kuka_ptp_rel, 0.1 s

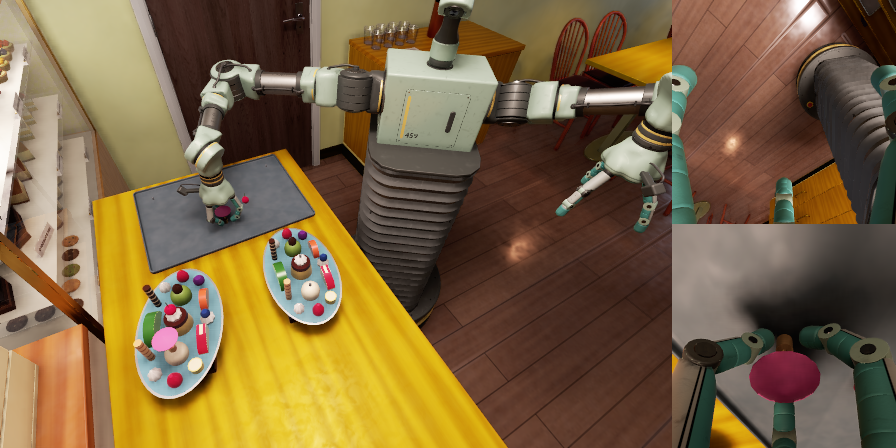R joints 101 99 -114 107 -124 94 -1, 287 -568 23, 0 0 -100, -95 30 0, 27, tips 0 -18 147, 20 12 146, -20 12 146. L joints 130 58 -102 111 -109 129 -62, 392 310 311, 0 0 -100, 35 -94 0, 142, tips 0 82 147, 71 -41 147, -71 -41 147. Torso joints 334. Base. Camera 939 -186 766, -67 -4 -74, -11 99 4

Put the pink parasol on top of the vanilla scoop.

R: GRIP(18.7)
R: SET_thumb({thumb_x 0.0, thumb_y 1.5, thumb_z 0.0})
R: SET_index({index_x -0.9, index_y -0.5, index_z 0.0})
